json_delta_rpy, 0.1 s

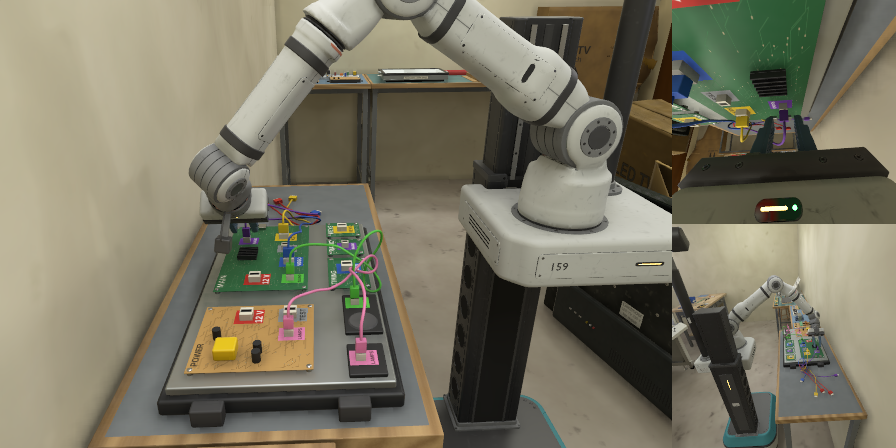R 11 -586 84, -71 2 -71, -1 -100 -2, 28. Base. Camera 873 -448 468, -91 4 -41, 5 100 -1

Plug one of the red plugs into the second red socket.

{"arm": {"position": {"x": 0.2, "y": 0.7, "z": 15.4}, "rotation": {"roll": 0.0, "pitch": -0.4, "yaw": -0.5}, "grip": 0.28}}
